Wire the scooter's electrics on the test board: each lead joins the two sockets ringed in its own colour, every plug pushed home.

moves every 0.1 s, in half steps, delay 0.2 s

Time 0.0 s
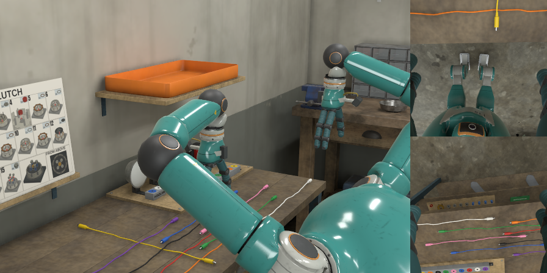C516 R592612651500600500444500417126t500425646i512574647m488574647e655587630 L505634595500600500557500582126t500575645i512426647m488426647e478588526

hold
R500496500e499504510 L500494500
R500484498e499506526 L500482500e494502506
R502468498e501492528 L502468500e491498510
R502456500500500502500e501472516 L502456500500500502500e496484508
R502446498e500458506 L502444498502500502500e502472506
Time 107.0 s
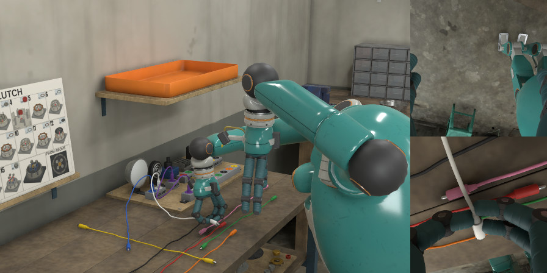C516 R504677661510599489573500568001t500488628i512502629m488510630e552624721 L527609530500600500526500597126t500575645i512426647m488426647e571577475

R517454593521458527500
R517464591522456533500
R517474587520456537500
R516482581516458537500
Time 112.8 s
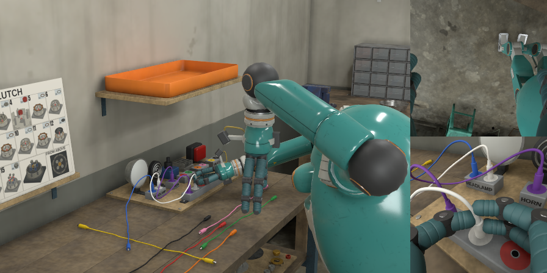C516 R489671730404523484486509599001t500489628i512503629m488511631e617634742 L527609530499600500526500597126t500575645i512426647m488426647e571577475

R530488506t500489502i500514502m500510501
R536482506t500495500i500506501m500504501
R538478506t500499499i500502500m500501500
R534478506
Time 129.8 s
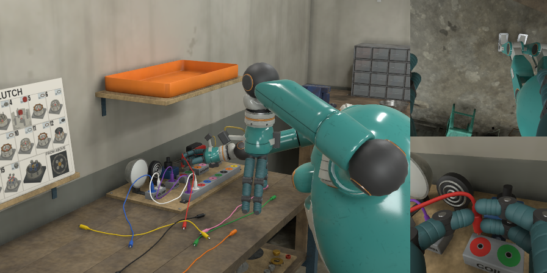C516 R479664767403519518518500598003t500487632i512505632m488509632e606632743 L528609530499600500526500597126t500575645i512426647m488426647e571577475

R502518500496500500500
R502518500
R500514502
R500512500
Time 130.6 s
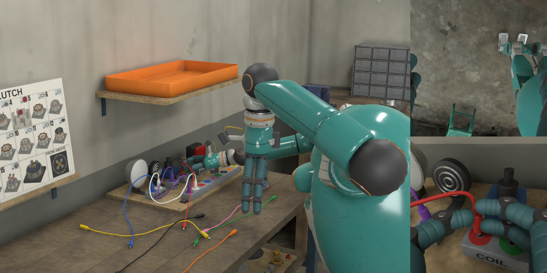C516 R479670768404520518519503598003t500487632i512505632m488509632e605638741 L528609530499600500526500597126t500575645i512426647m488426647e571577475

R500516498
R500522496
R498530496
R500538496
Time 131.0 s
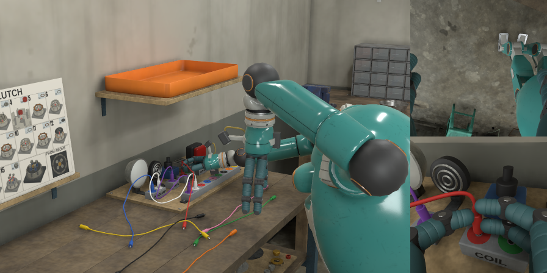C516 R479671768404520518519502598003t500487632i512505632m488509631e605640739 L528609530499600500526500597126t500575645i512426647m488426647e571577475

R500538496
R500538496
hold
hold
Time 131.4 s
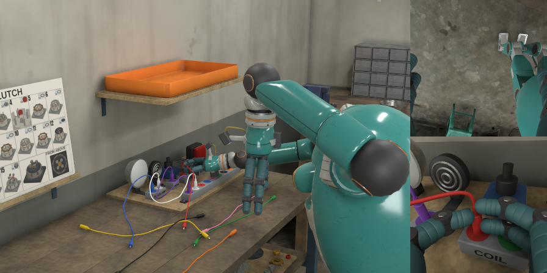C516 R479672768403518519519502598003t500487632i512505632m488509631e605645737 L528609530499600500526500597126t500575645i512426647m488426647e571576475

R500540496
R502542494
R498544496
R496544496
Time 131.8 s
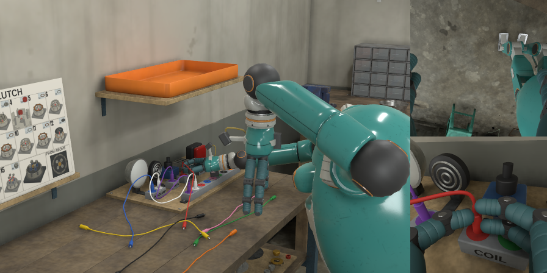C516 R479672768403518519520502598003t500487632i512505632m488509632e605645737 L528609530500600500526500597126t500575645i512426647m488426647e571577475

hold
R498544496
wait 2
R500544494
R502546494
R498546496
R496546496
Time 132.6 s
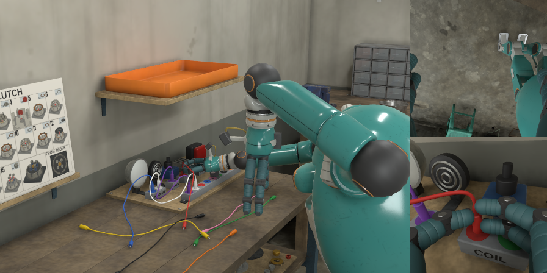C516 R479672768403518519520502598003t500487631i512505632m488509632e605646737 L528609530499600500526500597126t500575645i512426647m488426647e571577475

hold
R498546496
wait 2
R498532496
R498518496
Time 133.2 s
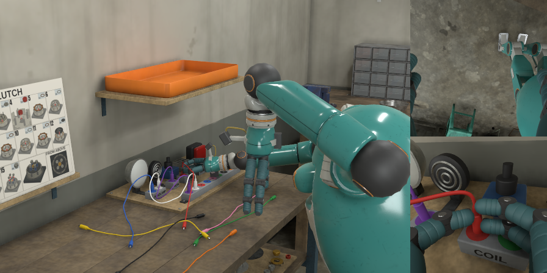C516 R479672768403518519519502598003t500487631i512505632m488509632e605646736 L528609530499600500526500597126t500575645i512426647m488426647e571577475

R496508496
R496500496
R496498496
hold
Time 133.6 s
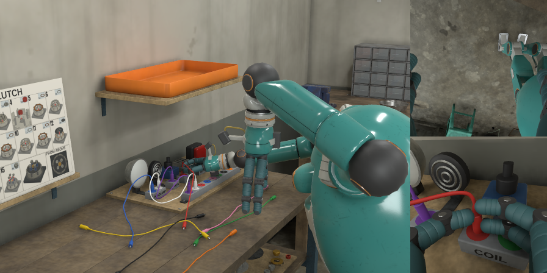C516 R479672768404520518519503598003t500487632i512505632m488509632e605640740 L528609530499600500526500597126t500575645i512426647m488426647e571577475

R496498498
hold
hold
Rt500520485i500486489m500483489
Rt500507492i500500495m500496495
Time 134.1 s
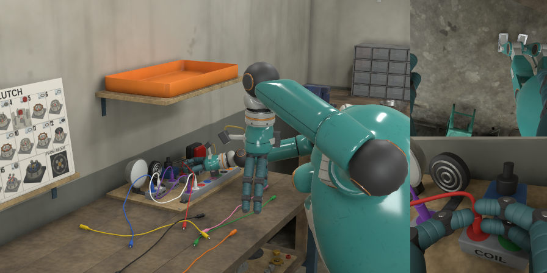C516 R479672768404521518519502598002t500487632i512504632m488509632e605639740 L528608530499600500526500597126t500575645i512426647m488426647e571577475

Rt500495498i500514498m500509498
R498502498t500490500i500516499m500512499
Rt500488501i500516501m500512500
Rt500493500i500508501m500507501
Rt500498499m500502500
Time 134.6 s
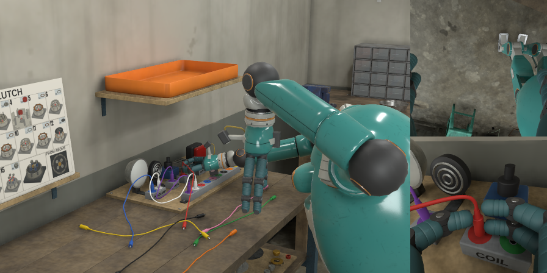C516 R478671768404520518519503598019t500481630i512517630m488517630e605640740 L528608530499600500526500597126t500575645i512426647m488426647e571577475

Rt500501499
Rt500501500i500499500
hold
R502502498
R504500498
R514496497
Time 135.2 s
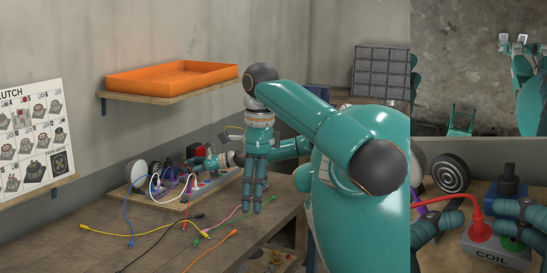C516 R479672768404520518519503598026t500478630i512521630m488521630e605640740 L528609530499600500526500597126t500575645i512426647m488426647e571577475

R526490495
R534484496
R536478494
R534478494e534468510
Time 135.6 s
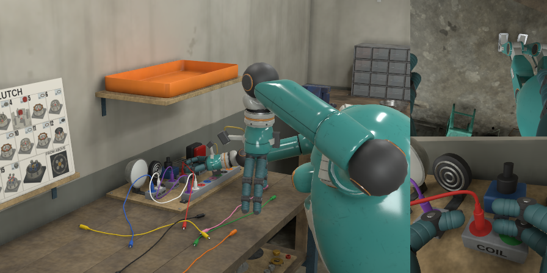C516 R483670767404520518519503598026t500478630i512521630m488521630e610635742 L528609530499600500526500597126t500575645i512426647m488426647e571577475

R528480493e528476507
R516488495e518486503
R506498498
hold
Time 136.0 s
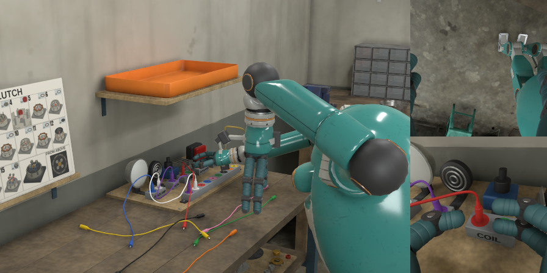C516 R490666765404521518519503598026t500478630i512521630m488521630e616629744 L528609530500600500526500597126t500575645i512426647m488426647e571577475

hold
R528494495500494498500t500498500i500502500m500502500
R559488487498486496500t500489501i500511500m500510500
R571484482498478494500t500486506i500519511m500518511
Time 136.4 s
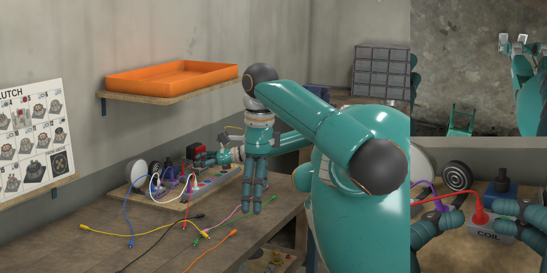C516 R490665765404521517518503598026t500478630i512521630m488521630e619629744 L527609530500600500526500597126t500575645i512426647m488426647e571576475

R571484482499468490500t500483513i500517515m500517515
R571486474501458486500t500486514e553536473
R570486462501450484500i500506506m500507506e537508486
R555486439503444482500e514484503
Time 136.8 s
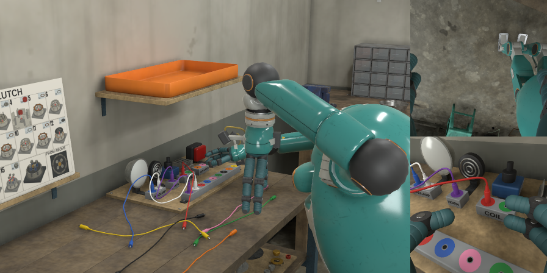C516 R506662761404527498498503600062t500461639i512540643m488540643e634636738 L528609530499600500526500597126t500575645i512426647m488426647e571577475

R536488418505444478500
R509496400509452474500
R490500389514462471500
R478504393516484469500
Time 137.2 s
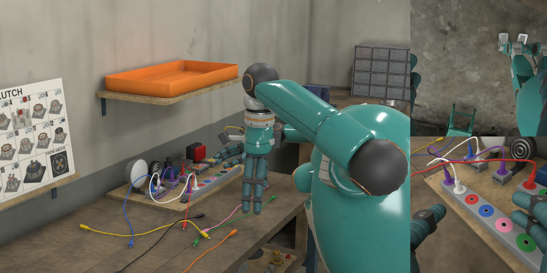C516 R517660745417542463460502592072t500455646i512544646m488545646e635629741 L528609530499600500526500597126t500575645i512426647m488426647e571577475

R473506404518504471500
R476506423513512477500e443376519
R483502443509516482500e443398509
R486502459507518484500e456440502 Le502496500
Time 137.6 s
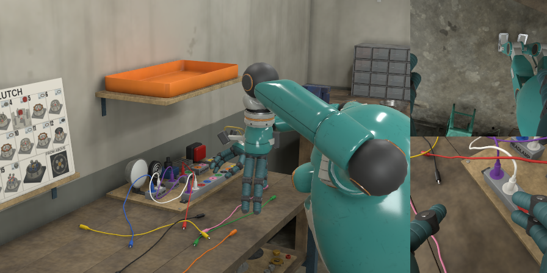C516 R513662722432564463453501588072t500455646i512544646m488545646e624605747 L528609530499600500526500597126t500575645i512426647m488426647e571577475

R488498467505518486500
R486502463505522486500
R484510457505528482500
R477502451507534480500
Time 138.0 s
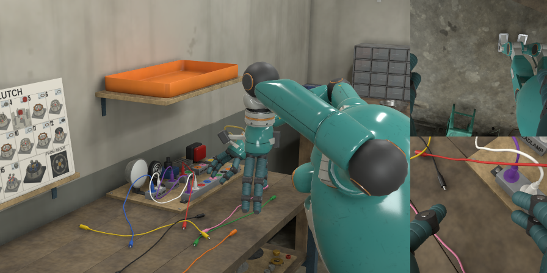C516 R510662713436573475465501594072t500455646i512544646m488545646e615600747 L528609530499600500526500597126t500575645i512426647m488426647e571576475

R475504447505540476500
R473504441503546474500
R471506434504548470500
R470506430500550466500
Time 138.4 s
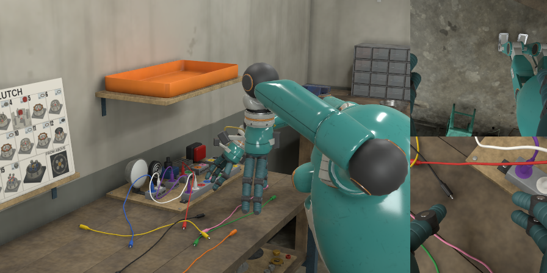C516 R506664702445583493491502600072t500455646i512544646m488545646e597618746 L528609530500600500526500597126t500575645i512426647m488426647e571577475

R468508428496552464500
R468510426492550462500
R470512426488544461500e387492430
R470516424484540459500e403464437
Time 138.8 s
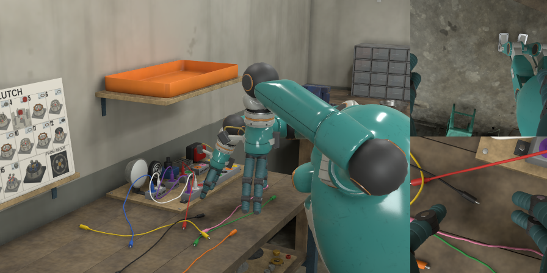C516 R499666686469595508529501596072t500455646i512544646m488545646e566629731 L527609530499600500526500597126t500575645i512426647m488426647e571577475

R468518426480536461500e417462438
R470520426480528467500e435486437
R474522429481518473500
R481524439485510481500
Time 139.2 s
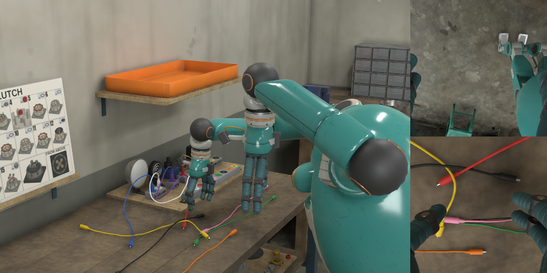C516 R493670669501600500555500583072t500455646i512544646m488545646e547623716 L528609530499600500526500597126t500575645i512426647m488426647e571576475

R490524453491506489500
R495514474
R498504492498500500500
hold
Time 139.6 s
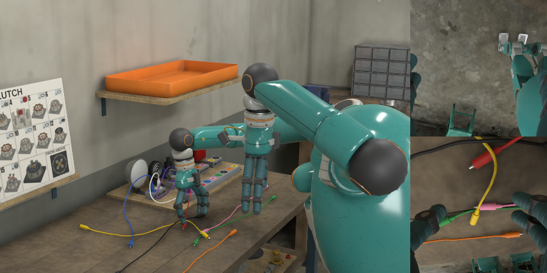C516 R490675657514598490561499579072t500455646i512544646m488545646e541626707 L527609530500600500526500597126t500575645i512426647m488426647e571576475

hold
R500504504497502512500
R502510508495502524500
R501512510495502528500
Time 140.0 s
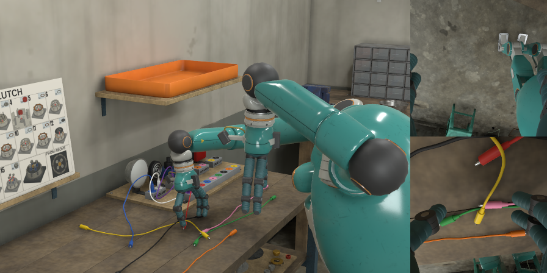C516 R490675656513599489561501579072t500455646i512544646m488545646e543626709 L528609530500600500526500597126t500575645i512426647m488426647e571576475

R502512508495502528500
R500512508495502524500
R500514508495500516500
R500518506498500508500
